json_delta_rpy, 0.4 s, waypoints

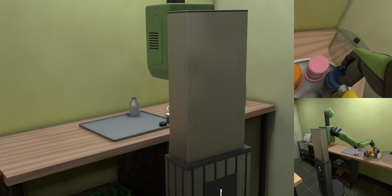R 573 -568 108, 2 -1 -100, 36 -93 2, 18, tips 14 31 124, 23 64 125, 6 63 124, -10 40 64. Base. Camera -904 696 496, 84 -50 -21, -52 -85 -3

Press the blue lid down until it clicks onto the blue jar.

{"arm": {"position": {"x": 6.2, "y": 19.7, "z": 15.0}, "rotation": {"roll": 0.5, "pitch": 0.8, "yaw": 0.2}, "grip": 0.44, "thumb": {"thumb_x": 1.2, "thumb_y": -11.5, "thumb_z": 0.9}, "index": {"index_x": 0.1, "index_y": 10.9, "index_z": 1.0}, "middle": {"middle_x": 0.1, "middle_y": 12.5, "middle_z": 1.1}, "ring": {"ring_x": 0.0, "ring_y": 0.0, "ring_z": 1.6}}}
